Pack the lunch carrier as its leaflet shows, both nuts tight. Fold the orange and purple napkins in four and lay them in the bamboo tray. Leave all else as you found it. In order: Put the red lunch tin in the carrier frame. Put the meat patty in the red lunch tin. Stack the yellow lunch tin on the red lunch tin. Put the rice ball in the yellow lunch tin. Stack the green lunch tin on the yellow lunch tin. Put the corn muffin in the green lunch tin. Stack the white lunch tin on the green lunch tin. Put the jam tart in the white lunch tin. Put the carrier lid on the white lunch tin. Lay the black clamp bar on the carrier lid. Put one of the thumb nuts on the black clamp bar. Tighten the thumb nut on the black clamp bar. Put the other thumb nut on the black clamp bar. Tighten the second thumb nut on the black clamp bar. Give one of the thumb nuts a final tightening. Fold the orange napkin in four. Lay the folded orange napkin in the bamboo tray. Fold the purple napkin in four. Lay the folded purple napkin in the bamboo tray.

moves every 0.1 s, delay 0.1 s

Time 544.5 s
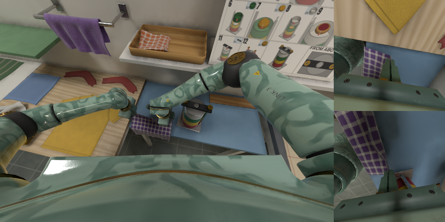C561 R505652319521596515518481597002e550553311 L452652331507598519519480596002e391577279

R503499514504500497500 L503499514504499499500
R503499514504500498500 L503499514504500499500
R503499515505499498500 L503498514504500499500
R503498515505499499500 L503498515505500499500
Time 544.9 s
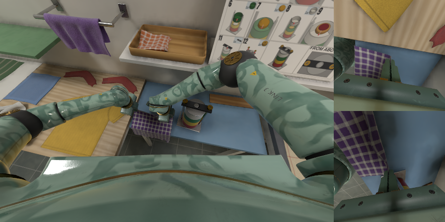C561 R506652325525595520516475596002e548553311 L453652337508597525518474595002e393577281

R503498514505500499500 L503498515505500500500
R503498514504500499500 L503498514505500499500
R503498514504500499500 L502498514505500499500
R503498515505499498500 L503498514505500499500
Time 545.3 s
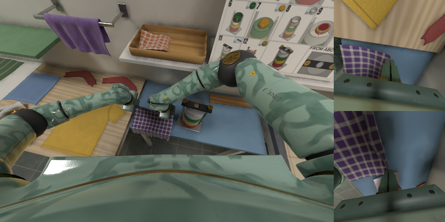C561 R507651332527593527515468594002e547552311 L454651344509594531518467593002e395578282

R503498514505499498500 L503498515505500500500
R503498514505500499500 L503498514504500499500
R503498514505500499500 L503498514504500499500
R503498515505499499500 L504498514505500499500
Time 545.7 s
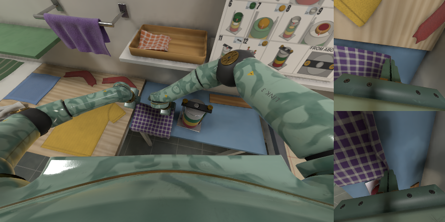C561 R509650338529590534514462591002e546552311 L455650350510592537518461590002e397579283

R502499514504499499500 L503498514505500500500
R503498514504500498500 L503498514505500499500
R503498514505500498500 L503498514505499499500
R503498514505500499500 L503498513504500499500
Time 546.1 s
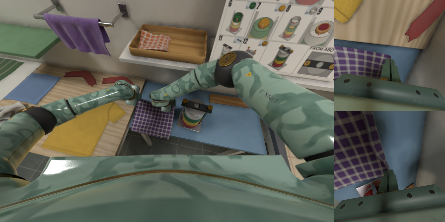C561 R510650345530587539512456589002e544552310 L457650357511589544517455588002e400580285

R502498510504499499500 L502499511503500500500
R502498507 L501499508503500500500
R501499504501500500500 L501499504
hold
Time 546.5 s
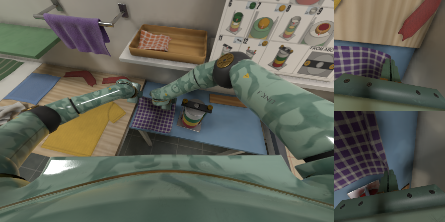C561 R511649350531584544510451586002e543552310 L457649362511587548517450585002e402580286

hold
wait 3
R501500502501500500500 L500500501
R501500504e502504500 L501500504501500500500
R502500506501500499500e505506499 L502500506
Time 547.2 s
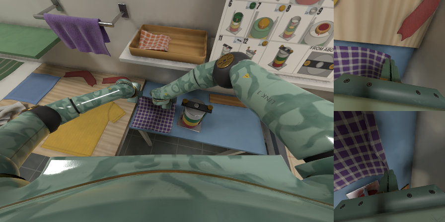C561 R511649351531584545511450586002e544553310 L458649363512587549517450585002e402580286

R503500508502500499500e503506499 L502500508502499499500
R503500509e501504499 L503500509
R503500508502500500500e500503500 L503500508502500500500
R502500506 L502500507
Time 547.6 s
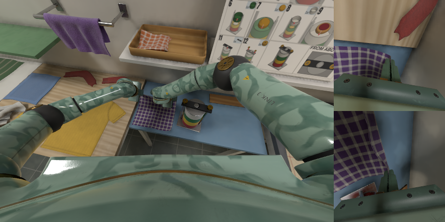C561 R512649353532583546510448585002e545555310 L458649365512586550516448584002e405581287

R502500505501500499500 L501500505
hold
hold
hold
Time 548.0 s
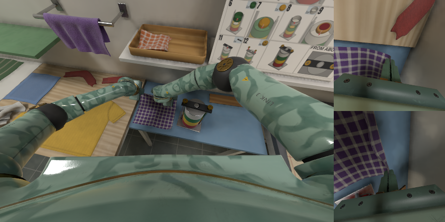C561 R513649356533582547510447584002e544556310 L459649368512585551516447583002e406581288

hold
R499498497 L499499497
R498497494498500501500 L499497494499500499500
R498495490497500501500 L499495490497500499500
R498494487497500501500 L498494487496500500500
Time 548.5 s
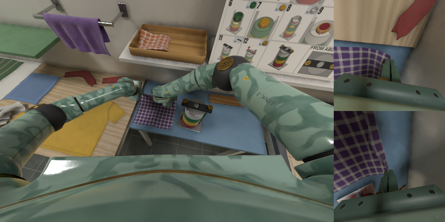C561 R512649355532582547510447584002e545555310 L459649367512585551516447584002e405580288

R497494486496501501500 L497494486497501500500
R497494487496501501500 L497494486497501500500
R497495486496500501500 L497495486496500500500
R498496485496500500500 L498495486496500500500
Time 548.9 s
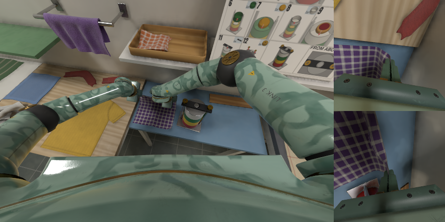C561 R511646349531585542512453587002e546551311 L458647361513588546516452586002e401579286

R498496486496501500500 L497496486496500500500
R497497486496501501500 L497497485497500501500
R497498485496501501500 L497498485497500501500
R497498485496500500500 L498499485497501500500
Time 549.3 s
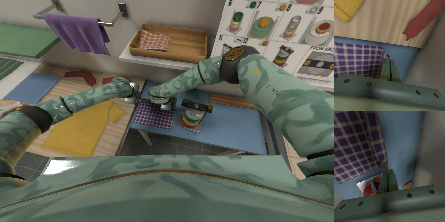C561 R510645343531588536513459590002e547549312 L457645355512590542516457589002e397578284

R497499485496500500500 L497499485496500500500
R497500485496501500500 L497500485496500501500
R497501485496501501500 L498501485497500501500
R497501485496501501500 L497502485497500501500
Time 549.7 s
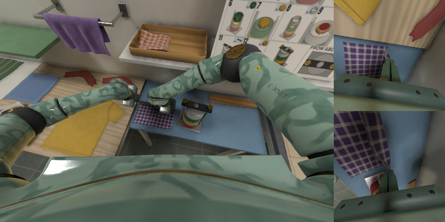C561 R509644337531590531513463592002e547549312 L455645349512592537517461591002e395577283

R497502486496500501500 L497502486497500500500
R497504486496500502500 L498503487497501500500
R498505487497500502500 L498504487497501500500
R498505488497500502500 L497505488497500500500
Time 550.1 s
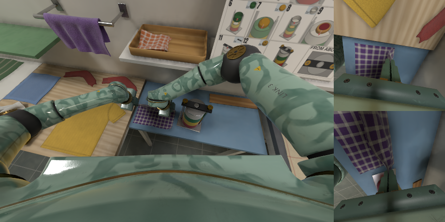C561 R507646330529592525515470594002e548549312 L454646342512594533517466592002e392577281

R498505488497501502500 L498505488497500500500
R498505488497501502500 L498506488
R498506488497500502500 L498507488498500500500
R498507488497500502500 L498507488497500500500
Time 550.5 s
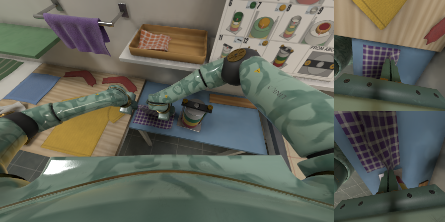C561 R506648325526594521516474595002e549551311 L453648337512595529518469593002e391577278

R498507490497500502500 L498507490
R498507492498500502500 L498507491498500501500
R498508492498500502500 L499507492
R499508492498500502500 L499507493499500501500
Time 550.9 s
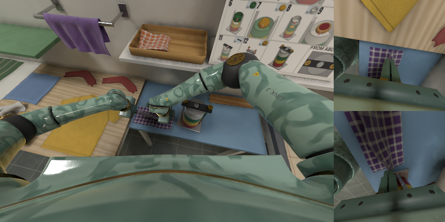C561 R505651321524596517517479596002e550554311 L452652332511596526518473594002e390578277

R499506494 L499506494499500500500
R499504496499500501500 L500504496499500500500
R500502498 L500502498
R500501499
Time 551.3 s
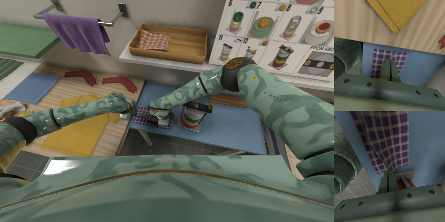C561 R505654318522596515517481597002e550557310 L452654330511596525518474595002e390579276

R500500499 L500500499
hold
hold
hold
R500501499 L500501499
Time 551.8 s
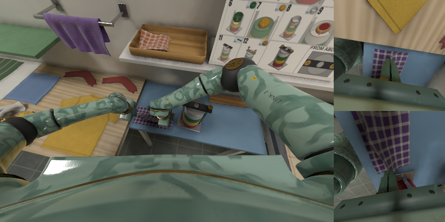C561 R505655318521597515517481597002e550557310 L452655330511596524518474595002e390579276

R500503498499500501500 L500503498499500500500
R500505497 L499505496
R500506496499500501500 L499506495499500501500
R500507495499500501500 L499506495
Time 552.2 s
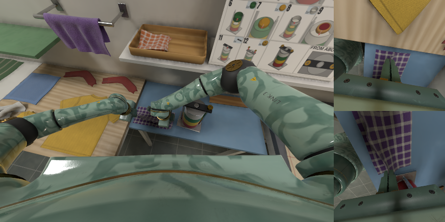C561 R505656317520597514517483597002e551558310 L451657329510597523518475595002e390579275

R500507495499500501500 L499506495
R499507496499500501500 L499507496499500500500
R499507497499501501500 L499507497
R500506497 L500506497499500501500
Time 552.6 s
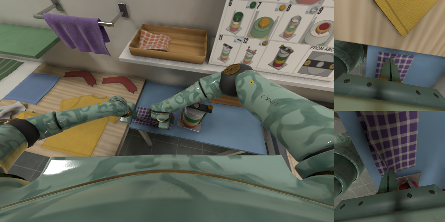C561 R505659315519597512518484597002e551561309 L451659327510597522518476595002e391580275

R500505497500500501500 L500505497499500501500
R500505497 L499505497e501499502
R500506498499500501500 L499505497499500500500
R500505498 L500504498
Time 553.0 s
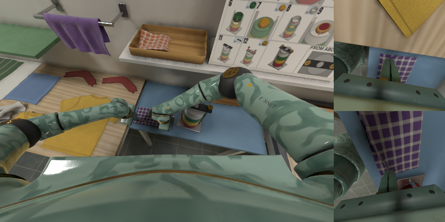C561 R504662314518598512518485597002e551563309 L451662326509597521518478596002e391581275

R500503498 L500503499
R500501499 L500502499
hold
hold
hold
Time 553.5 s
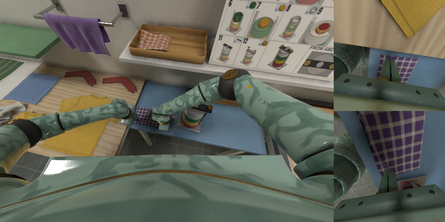C561 R504664313518598511519486597002e551564308 L451664326509597521518478596002e392581275

hold
R500500500500500500516 L500500499500500500516
hold
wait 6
R500499499 L500499500
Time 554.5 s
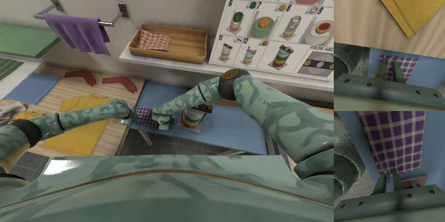C561 R504664313518598511519486597018e551564308 L451664325509597521518478596018e391581275

R500497499 L500497499499501501500
R500495499500501501500 L500495498
R499493498 L501493498499501501500
R499492497500501501500 L501491497499501501500
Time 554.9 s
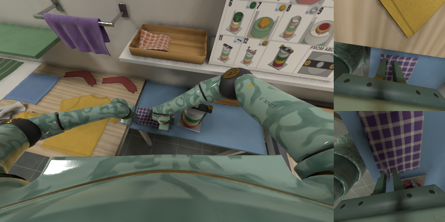C561 R504662313517598511520486597018e551563308 L451662325508598520520479596018e391581275

R499492497500501501500 L500491497499502501500
R499492497500501501500 L500493497
R499494498500501501500 L500495498499501501500
R500497499 L500496499
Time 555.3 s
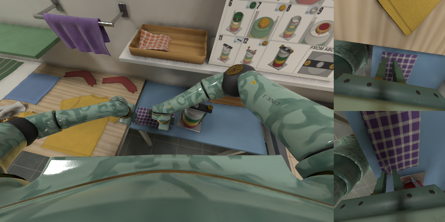C561 R504659312516598511521486597018e553561309 L451659324507598518522481596018e390579276

L500498500499500500500
L500499500
hold
hold
R498498499501503500532 L501498502500503500532
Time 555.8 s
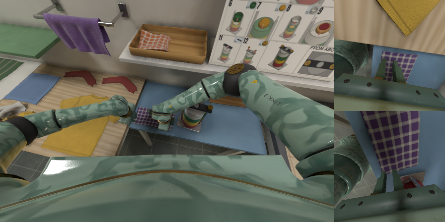C561 R504658312515598511522486597018e553561310 L451658324507598517522482596018e390579276

R496496499502506501500 L502496506499507501500
R494494499502510502500 L503493509497510502500
R492493500503512503500 L505492511496512502500
R491494500503513503500 L507492512496514502500
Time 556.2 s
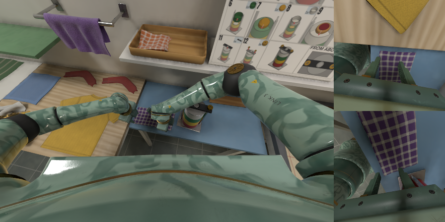C561 R503657312515598511528485595050e553561310 L451657326507599515529483594050e392578279

R491495499503513503500 L508494512496515502500
R491495499504513503500 L508495511496516501500
R491496500504513503500 L509497509496516500500
R492497500503513503500 L510498508497515500500
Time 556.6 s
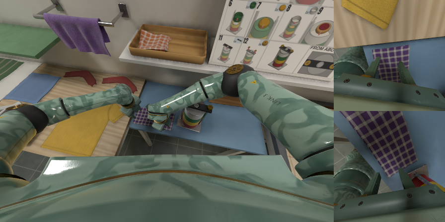C561 R498655312513598514549482585050e552561309 L455654331507600506552491585050e397576285

R492498501504513503500 L511499507496515500500
R492499500504513503500 L512499508496516500500
R491500500504513504500 L512499508496516500500
R491500501504512504500 L511499507497515501500
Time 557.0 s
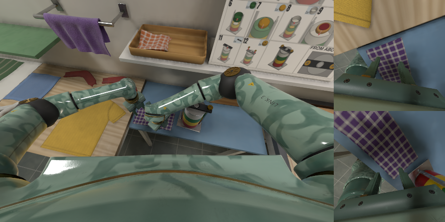C561 R494654312511598517566480572050e550563308 L460653335508600498571496570050e404576290

R492499501504512503500 L510499507497515500500
R492499500503513503500 L510500507496515500500
R492499500503513504500 L511500507496515500500
R492500501504512504500 L512500506496516500500
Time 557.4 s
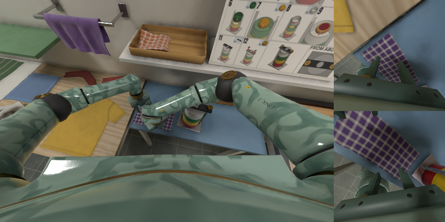C561 R491654312510597520579480559050e548565307 L464653338506599492584499554050e412576295

R492501501504512503500 L511501505497515500500
R492500501504513503500e491500498 L510502503498513500500
R492500502504513504500e491499499 L510503502500512500500
R493501502503513504500 L510503501500512500500
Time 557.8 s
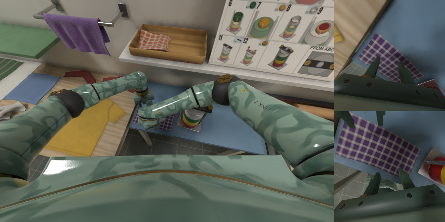C561 R487654313509597524591482538050e546567306 L469654341503599484595502531050e421576298

R493503502503513504500 L510504500500511500500
R493503502502512504500 L510504500500510499500
R493504502502512504500e494504496 L509504499500510499500
R493504503502512504500e492500497 L509504499500510500500
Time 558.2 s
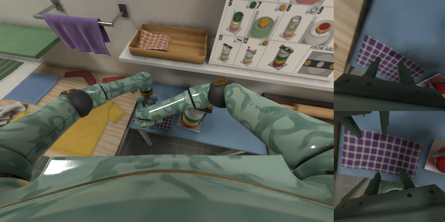C561 R484655314508596526597486521050e543569304 L473655341501599484599502515050e427577299

R493505503502512504500e494503497 L509505499500511500500
R494505504502512504500e496507496 L509505499500511499500
R494505504502512504500e497508495 L509504499500510499500
R494505504501512505500e497507495 L510504500500510500500
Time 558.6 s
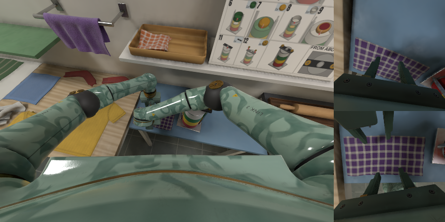C561 R480657316507596527600492500050e540571302 L478658341499599483600501497050e432578300

R494506503501511504500e495504495 L509505500500510500500
R496505502502508503500e494501497 L508503499500508499500
R497503501501506502500e496499499 L505502499500505500500
R498501501 L502501500500502500500
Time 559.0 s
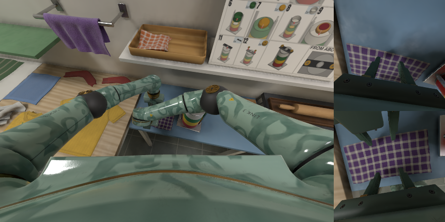C561 R478660317506596528599498483050e538573300 L482660341497599483598500482050e438579300

R499499500500501501500
R500499500
hold
hold
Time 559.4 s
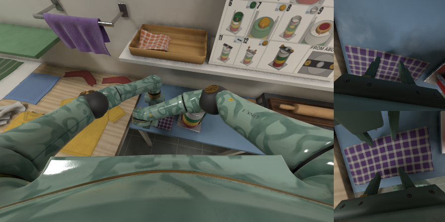C561 R477660317506596528598500480050e538573300 L482660341497599483598500481050e439579300

hold
R500501499 L500501499
R500503499501500500500 L500503499
R500505500 L500505499
R500506500 L500506500500501500500
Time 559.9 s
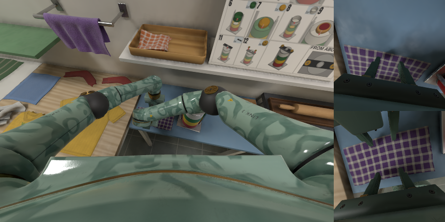C561 R477661317506596529598500480050e538573300 L482661341497598483598500481050e440579299

R500506500 L500506500
R501506499 L499506499
R501505499 L500505499
R500504500 L500504499
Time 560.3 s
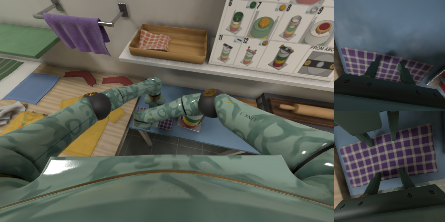C561 R478664317506596529598500480050e537575299 L482664341496598483598500480050e442580299

R500503500 L501503500
R500503499 L500503500
R500502500
R500503500 L500503499
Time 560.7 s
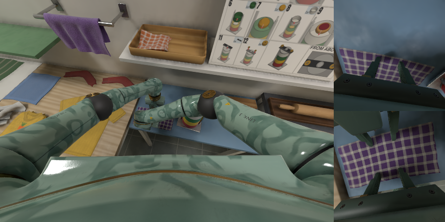C561 R478665318506596529598500480050e537576298 L482665341496599483598500480050e443580299

hold
hold
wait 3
R500503500500500500497 L499503499499500500497
hold
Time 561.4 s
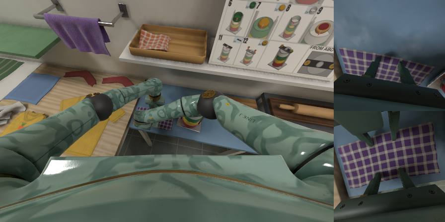C561 R478665318506595529598500480050e537576298 L482665341496599483598500480050e443580299

L499503499500500500497
R501503500500500500497
L499503499500500500497
R501503500500500500497
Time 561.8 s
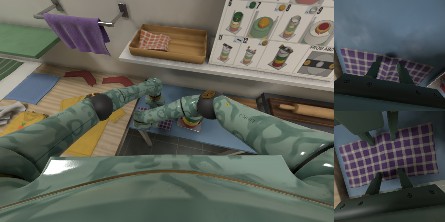C561 R477665318506595529598500480045e536576298 L482665341496599483598500480044e443580299

L499503499499500500497
R501503500499500500497
L499503499500500500497
R501503500500500500497
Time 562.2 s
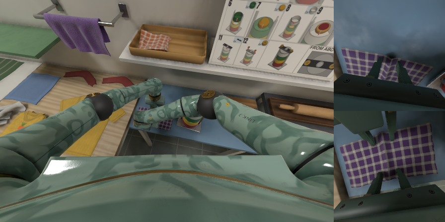C561 R477665318506595529598500481039e536576298 L482665341496598483598500480039e443580299

L499503499500499500497
R501503500500500500497
L499503499499500500497
R501503500500500500497
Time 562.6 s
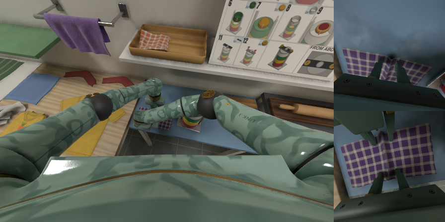C561 R477665318506595529598500481034e536576298 L482665341497599484598500480034e443581299

L499503500500500500497
R501503500500500500497
L499503499500500500497
R500503500499500500497
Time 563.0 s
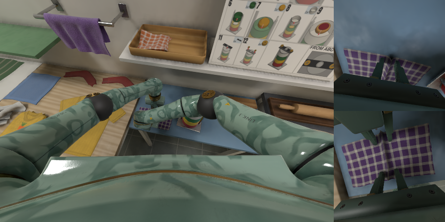C561 R477665318506595530598500481029e537576298 L482665341497599483598500480028e443581299

L499503499499500500497
R501503500500500500497
L499503499500500500497
R501503500500500500497
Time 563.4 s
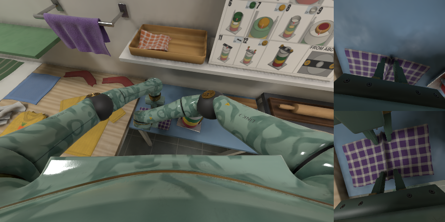C561 R477665318506595529598500481024e536576298 L482665341497598483598500480023e443580299

L499503499500500500497
R501503500499500500497
L499503500499500500497
R501503500500501500497
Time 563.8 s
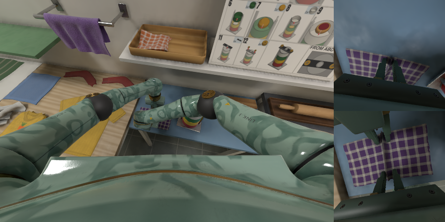C561 R477665318506595529598500481019e537576298 L482665341497599483598500480018e443581299

L499503499500500500497
R500503500500500500497
L499503499500500500497
R501503500500500500497
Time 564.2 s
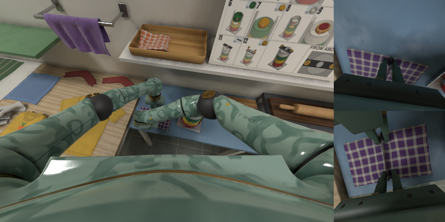C561 R477665318506595529598500480014e536576298 L482665341497599483598500480014e443581299

L499503499500500500497
R501503500500500500497
hold
R500503501499500500497
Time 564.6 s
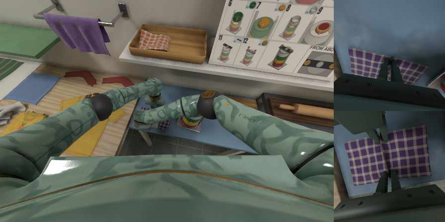C561 R477665318506595530598500480010e537576298 L482665341497599484598500480009e443581299

hold
R501503500500500500497
hold
hold
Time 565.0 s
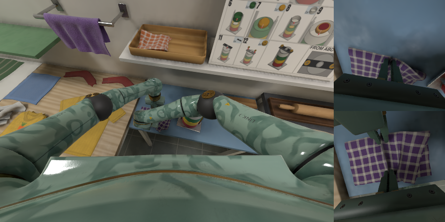C561 R477665318506595529598500481003e536576298 L482665341497599484598500480009e443581299

hold
hold
R501503500500500500507
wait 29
R501503500499500500504 L499503499499500500497
L499503499499500500504
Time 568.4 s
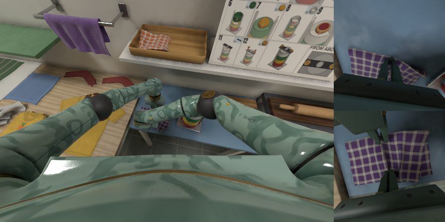C561 R477665318506595530598500481003e537576298 L482665341497599484598500480009e443581299

L499503499500500501504
hold
L499503500500500500504
hold
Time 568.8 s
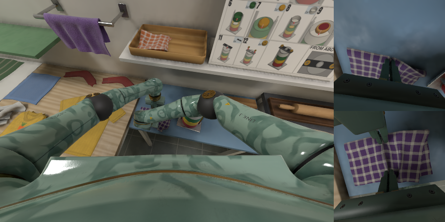C561 R477665318505596529598500481003e537576298 L482665341496599483598500480004e443581299

hold
R501502500 L499502500
R501500500 L499500500
R501498500 L499498500
